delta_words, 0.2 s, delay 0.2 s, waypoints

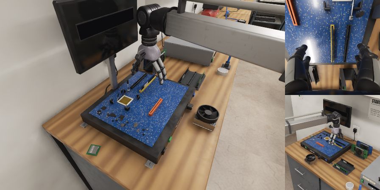R 25 374 576, 0 100 2, -86 -1 51, 126, tips 19 -74 147, 18 74 147, -18 73 147, -18 -74 147. Camera 476, 0 65 76, 100 1 0

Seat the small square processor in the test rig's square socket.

R left 20 up 23 near 25 tipaway 17 cw 8 tipleft 18t500500500i500501500m500500500r500500500
